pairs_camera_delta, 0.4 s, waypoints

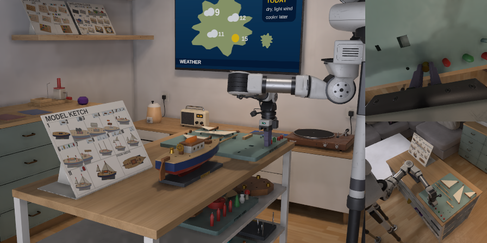R 399 103 2023, 1 98 19, 53 -17 83, 16. Base. Camera 521, 0 -98 -19

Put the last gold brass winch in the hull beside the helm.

position x=-9 y=-45 z=-20 grip=-16 | base forward=+0 left=+0 turn_left=+0.0
